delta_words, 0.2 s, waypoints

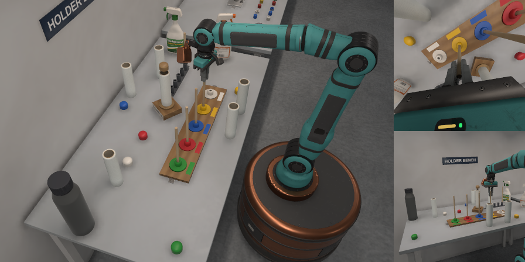R 42 935 1156, 0 100 0, -57 0 -82, 10. Base. Camera 1145, 1 74 67, 100 -1 0

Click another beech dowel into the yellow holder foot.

R down 12 tipaway 0 close 10 B500500500
